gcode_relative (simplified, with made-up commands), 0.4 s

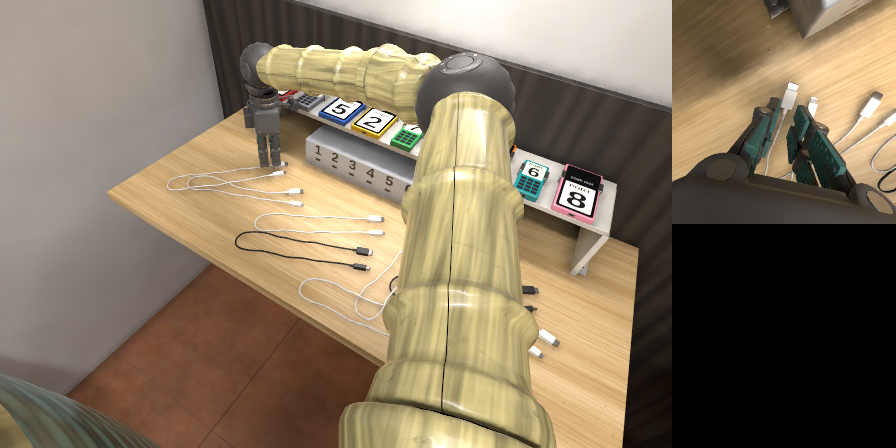R 883 88 837, 0 0 -100, -92 -40 0, 21. Camera 145 -172 1427, 68 7 -73, 16 -98 6

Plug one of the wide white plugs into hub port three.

G91 G1 X0.5 Y-0.3 Z-19.2
